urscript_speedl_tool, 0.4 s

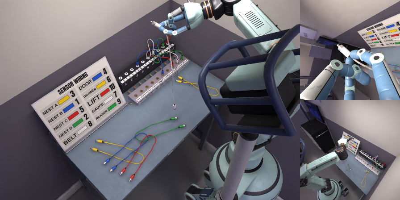R 44 598 776, -93 35 -7, 35 94 2, 15, tips 0 28 101, 8 4 144, -9 4 144. Base. Camera 1240, 0 80 60, 100 0 0

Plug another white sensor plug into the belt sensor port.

speedl(in_tool([0.000, 0.000, 0.000, 0.00, 0.00, 0.00]), a=5)
rq_move(255)
set_thumb([0.000, 0.000, 0.000])
set_index([0.000, 0.000, 0.000])
set_middle([0.000, 0.000, 0.000])
set_base([0.000, 0.000, 0.000])
